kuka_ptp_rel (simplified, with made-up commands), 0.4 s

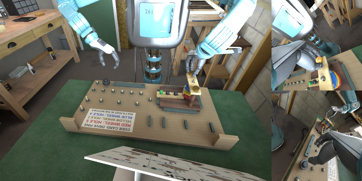R joints 71 62 -79 104 103 -54 -48, 437 -222 940, 0 0 -100, 18 98 0, 52, tips 15 13 124, 24 80 125, 7 80 125. L joints 92 22 -105 57 125 -98 -130, 477 181 947, 0 -1 -100, 95 30 0, 20, tips 15 -29 124, 24 -64 125, 6 -62 124. Torso joints 344. Base. Camera 1029 8 1306, -74 -12 -66, -14 99 -3

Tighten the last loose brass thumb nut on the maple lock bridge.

R: PTP_REL {A1 -0.01, A2 -0.03, A3 0.01, A4 -0.09, A5 0.05, A6 -0.02, A7 -0.07}
R: GRIP(52.3)
L: PTP_REL {A1 -0.10, A2 0.09, A3 0.10, A4 0.11, A5 -0.04, A6 0.07, A7 0.01}
L: GRIP(27.2)
L: SET_thumb({thumb_x -0.3, thumb_y 3.6, thumb_z 0.4})
L: SET_index({index_x -0.1, index_y -3.9, index_z 0.0})
L: SET_middle({middle_x -0.3, middle_y -4.1, middle_z 0.2})
